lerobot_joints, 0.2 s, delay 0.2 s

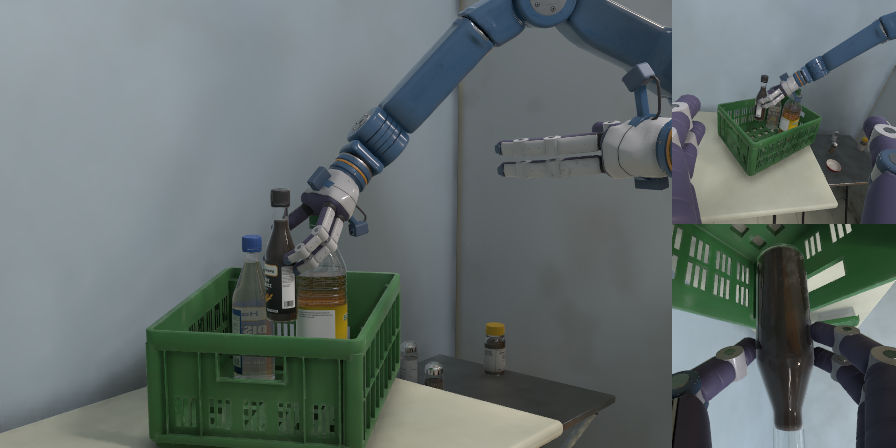R joints 123 0 77 93 -20 159, 783 -140 388, 66 35 -66, -46 89 1, 39, tips 0 -28 145, 12 27 146, -12 28 146. L joints 165 70 107 29 -50 -17, 545 254 583, 42 -91 -6, -90 -42 14, 126, tips 0 75 145, 12 -74 147, -12 -74 147. Torso joints 760. Camera 1018 1355 716, -20 -96 -18, -98 20 -1
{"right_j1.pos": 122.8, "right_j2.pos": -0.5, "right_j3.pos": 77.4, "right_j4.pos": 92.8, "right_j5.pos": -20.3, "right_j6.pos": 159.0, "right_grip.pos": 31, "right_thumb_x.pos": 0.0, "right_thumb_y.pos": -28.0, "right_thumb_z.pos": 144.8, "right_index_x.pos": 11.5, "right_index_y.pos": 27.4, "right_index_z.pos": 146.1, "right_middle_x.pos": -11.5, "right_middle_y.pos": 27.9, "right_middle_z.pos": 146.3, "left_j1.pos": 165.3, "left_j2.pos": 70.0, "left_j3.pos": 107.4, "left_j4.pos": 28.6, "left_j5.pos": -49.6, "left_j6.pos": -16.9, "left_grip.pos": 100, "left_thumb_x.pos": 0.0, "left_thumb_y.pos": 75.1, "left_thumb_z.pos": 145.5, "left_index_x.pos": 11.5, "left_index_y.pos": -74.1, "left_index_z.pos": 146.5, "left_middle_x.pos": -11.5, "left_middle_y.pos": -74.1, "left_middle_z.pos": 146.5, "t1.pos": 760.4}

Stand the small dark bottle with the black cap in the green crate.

{"right_j1.pos": 106.0, "right_j2.pos": -1.6, "right_j3.pos": 60.8, "right_j4.pos": 98.6, "right_j5.pos": -16.0, "right_j6.pos": 157.6, "right_grip.pos": 19, "right_thumb_x.pos": 0.0, "right_thumb_y.pos": -9.2, "right_thumb_z.pos": 138.8, "right_index_x.pos": 11.5, "right_index_y.pos": 12.7, "right_index_z.pos": 142.0, "right_middle_x.pos": -11.5, "right_middle_y.pos": 12.3, "right_middle_z.pos": 142.3, "left_j1.pos": 165.5, "left_j2.pos": 70.3, "left_j3.pos": 107.4, "left_j4.pos": 28.2, "left_j5.pos": -49.5, "left_j6.pos": -16.6, "left_grip.pos": 100, "left_thumb_x.pos": 0.0, "left_thumb_y.pos": 75.1, "left_thumb_z.pos": 145.5, "left_index_x.pos": 11.5, "left_index_y.pos": -74.1, "left_index_z.pos": 146.5, "left_middle_x.pos": -11.5, "left_middle_y.pos": -74.1, "left_middle_z.pos": 146.5, "t1.pos": 760.5}
